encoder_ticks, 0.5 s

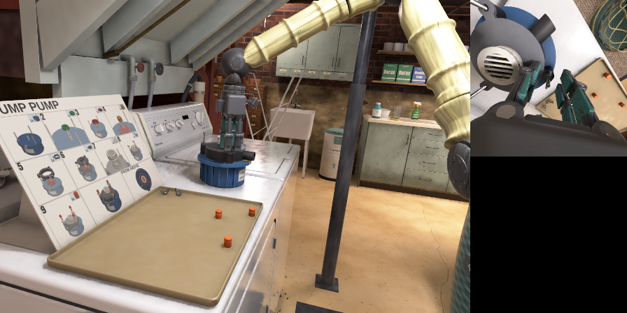R joints 165 32 -5 109 144 57 166, 635 -474 144, 0 0 -100, -36 93 0, 39. Torso joints 561. Camera 539 472 342, 8 -97 -24, -99 -10 7
3928,2416,1988,3285,3685,2693,3936,39,561

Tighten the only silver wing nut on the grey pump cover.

3926,2576,2117,3285,3508,2811,3314,39,561
